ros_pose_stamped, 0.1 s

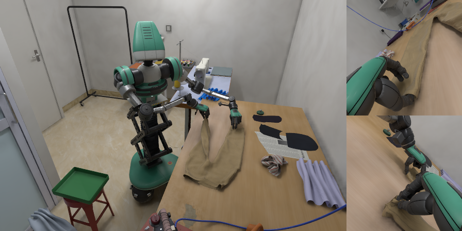R 370 286 883, 12 18 -98, 58 79 21, 0, tips 14 40 126, 23 51 126, 7 52 127, -10 43 56, -22 42 51. L 537 429 828, 34 -24 -91, -76 51 -42, 36, tips 15 -21 125, 23 -72 126, 6 -73 125, -10 -40 64, -22 -39 59. Base. Camera 1410 -700 1731, -72 48 -51, 56 83 -1
right_pose: {position: {x: 0.3697, y: 0.2857, z: 0.8826}, orientation: {x: 0.307, y: 0.945, z: 0.104, w: 0.029}}
right_gripper: {position: 0.0000}
right_thumb: {thumb_x: 0.0140, thumb_y: 0.0402, thumb_z: 0.1257}
right_index: {index_x: 0.0231, index_y: 0.0512, index_z: 0.1260}
right_middle: {middle_x: 0.0065, middle_y: 0.0519, middle_z: 0.1274}
right_ring: {ring_x: -0.0099, ring_y: 0.0435, ring_z: 0.0556}
right_little: {little_x: -0.0218, little_y: 0.0416, little_z: 0.0507}
left_pose: {position: {x: 0.5367, y: 0.4287, z: 0.8283}, orientation: {x: -0.459, y: 0.862, z: -0.191, w: 0.096}}
left_gripper: {position: 0.0359}
left_thumb: {thumb_x: 0.0149, thumb_y: -0.0213, thumb_z: 0.1245}
left_index: {index_x: 0.0231, index_y: -0.0719, index_z: 0.1255}
left_middle: {middle_x: 0.0062, middle_y: -0.0725, middle_z: 0.1253}
left_ring: {ring_x: -0.0101, ring_y: -0.0403, ring_z: 0.0640}
left_little: {little_x: -0.0217, little_y: -0.0393, little_z: 0.0591}
base: {forward: 0.0000, left: 0.0000, turn_left: 0.000}

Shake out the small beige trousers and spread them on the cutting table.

right_pose: {position: {x: 0.3696, y: 0.2858, z: 0.8826}, orientation: {x: 0.307, y: 0.945, z: 0.104, w: 0.029}}
right_thumb: {thumb_x: 0.0191, thumb_y: 0.0762, thumb_z: 0.1086}
right_index: {index_x: 0.0189, index_y: 0.0332, index_z: 0.1177}
right_middle: {middle_x: 0.0040, middle_y: 0.0321, middle_z: 0.1157}
right_ring: {ring_x: -0.0100, ring_y: 0.0437, ring_z: 0.0554}
right_little: {little_x: -0.0213, little_y: 0.0414, little_z: 0.0509}
left_pose: {position: {x: 0.5358, y: 0.4300, z: 0.8292}, orientation: {x: -0.459, y: 0.862, z: -0.191, w: 0.096}}
left_gripper: {position: 0.0349}
left_thumb: {thumb_x: 0.0150, thumb_y: -0.0219, thumb_z: 0.1245}
left_index: {index_x: 0.0232, index_y: -0.0714, index_z: 0.1255}
left_middle: {middle_x: 0.0068, middle_y: -0.0726, middle_z: 0.1257}
left_ring: {ring_x: -0.0101, ring_y: -0.0403, ring_z: 0.0660}
left_little: {little_x: -0.0212, little_y: -0.0394, little_z: 0.0586}
base: {forward: -0.0001, left: 0.0001, turn_left: 0.000}
